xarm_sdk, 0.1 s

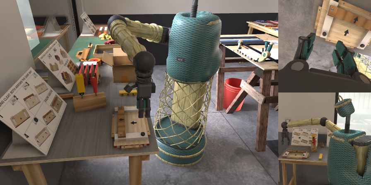R 865 102 183, 0 0 -100, -77 -64 0, 60. Base. Camera 1473 478 695, -72 -47 -51, -55 83 0
arm.set_servo_cartesian([864.9, 102.3, 182.6, 179.9, 0.1, -50.4])
arm.set_gripper_position(457)
base.move(0.0, 0.0, 0.0)

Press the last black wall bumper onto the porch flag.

finish()
